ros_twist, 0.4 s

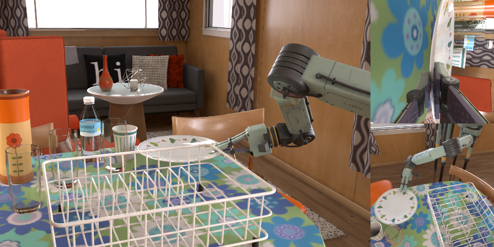R 475 -581 803, 87 -41 -28, 25 -12 96, 3. Camera 1006 504 1200, -35 -90 -26, -93 36 1

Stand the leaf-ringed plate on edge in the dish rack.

twist: {linear: {x: 0.002, y: -0.001, z: 0.067}, angular: {x: 0.00, y: 0.00, z: 0.00}}
gripper: {position: 0.000}
